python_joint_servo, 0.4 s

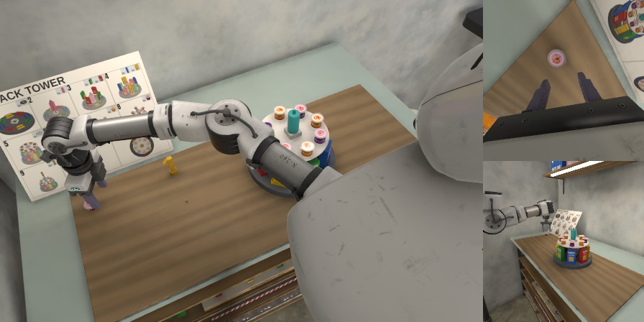R joints -15 96 -99 55 -80 86 6, 737 451 72, 0 0 -100, 90 -44 0, 54. Torso joints 603. Base. Camera 82 297 862, 58 -22 -78, -42 -91 -6
arm.servo_j([-0.263, 1.670, -1.724, 0.957, -1.398, 1.505, 0.096])
arm.gripper.move(0.054)
torso.move(0.603)
base.move(0.000, 0.000, 0.000)

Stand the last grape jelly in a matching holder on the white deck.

arm.servo_j([-0.399, 1.631, -1.729, 0.724, -1.410, 1.495, -0.013])
